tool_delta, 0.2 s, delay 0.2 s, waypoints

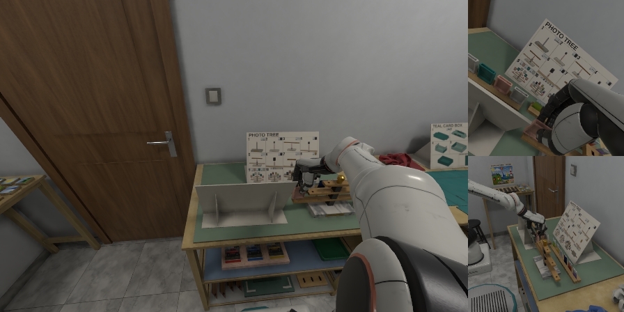R 292 484 507, 0 100 3, -8 -3 100, 7, tips 21 52 176, 33 80 178, 9 80 177, -15 61 80, -31 59 72. Base. Camera 635, 0 53 85, 100 0 0

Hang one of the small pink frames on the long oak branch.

R500500511500500500493t502516495i499492497m500493497r500500499l501500501 B500500500
